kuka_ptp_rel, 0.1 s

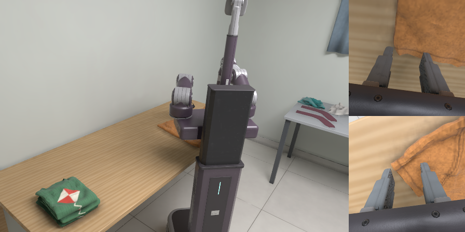R joints -4 58 6 107 -6 11 -26, 425 -167 51, -3 -2 -100, -59 81 0, 43. L joints -17 74 20 35 -17 43 64, 626 66 50, 20 14 -97, -59 81 0, 43. Torso joints 770. Base. Camera -1306 505 920, 89 -18 -41, -17 -98 7

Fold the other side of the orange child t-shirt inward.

R: PTP_REL {A1 -0.10, A2 0.74, A3 0.20, A4 -0.56, A5 -0.21, A6 -0.38, A7 0.31}
L: PTP_REL {A1 0.11, A2 1.25, A3 -0.69, A4 -0.76, A5 0.33, A6 0.41, A7 -0.41}
